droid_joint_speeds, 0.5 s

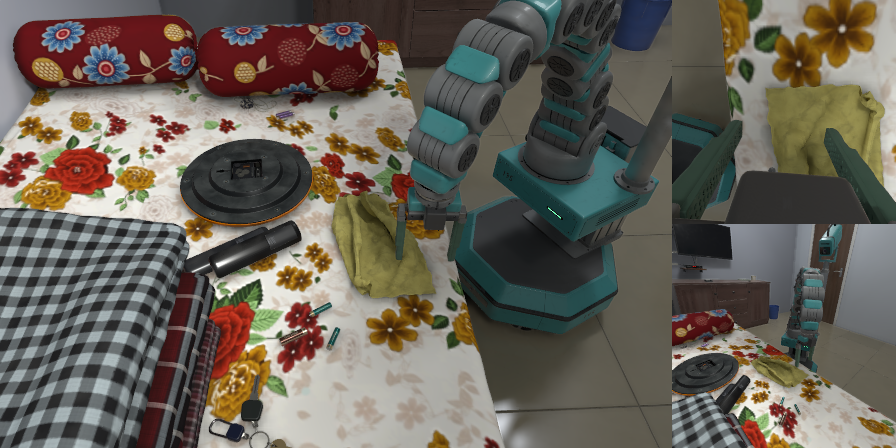R joints -14 11 -3 17 5 26 -42, 596 174 83, 0 0 -100, 85 -53 0, 80. Torso joints 211. Camera 1035 641 771, -34 -62 -70, -87 49 -1

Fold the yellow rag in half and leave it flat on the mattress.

[0.06, 0.00, -0.05, 0.01, 0.10, -0.01, 0.60, 0.24, 0.000]
